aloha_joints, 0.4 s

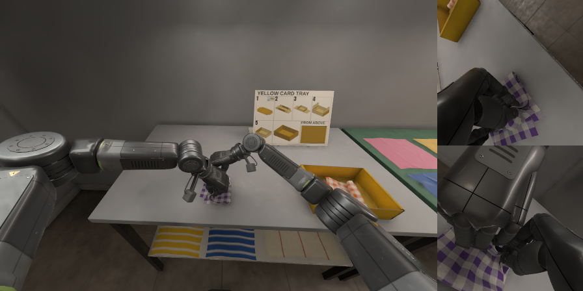R joints 65 18 -58 74 94 -67 -51, 523 36 874, 0 23 -97, -1 97 23, 0, tips 16 38 125, 21 51 126, 5 47 125, -12 47 121, -28 49 109. L joints 98 31 -104 107 84 -52 -17, 444 35 874, 22 22 -95, -1 97 22, 0, tips 13 -39 125, 21 -50 126, 4 -50 127, -12 -47 121, -28 -49 109. Torso joints 258. Base. Head 2 34. Camera 118 4 1359, 79 3 -62, 4 -100 0
[1.708, 0.540, -1.808, 1.869, 1.471, -0.904, -0.291, 0.00, 0.013, -0.039, 0.125, 0.021, -0.050, 0.126, 0.004, -0.050, 0.127, -0.012, -0.047, 0.121, -0.028, -0.049, 0.109, 1.140, 0.311, -1.011, 1.283, 1.642, -1.166, -0.884, 0.00, 0.016, 0.038, 0.125, 0.021, 0.051, 0.126, 0.005, 0.047, 0.125, -0.012, 0.047, 0.121, -0.028, 0.049, 0.109, 0.258, 0.000, 0.000, 0.000, 0.036, 0.594]

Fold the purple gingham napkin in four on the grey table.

[1.698, 0.550, -1.805, 1.872, 1.467, -0.887, -0.297, 0.00, 0.017, -0.056, 0.117, 0.020, -0.044, 0.123, 0.004, -0.051, 0.124, -0.013, -0.056, 0.122, -0.030, -0.056, 0.110, 1.152, 0.305, -1.024, 1.280, 1.626, -1.175, -0.867, 0.00, 0.017, 0.055, 0.117, 0.021, 0.049, 0.124, 0.004, 0.050, 0.123, -0.013, 0.056, 0.122, -0.030, 0.056, 0.110, 0.258, 0.000, 0.000, 0.000, 0.034, 0.594]
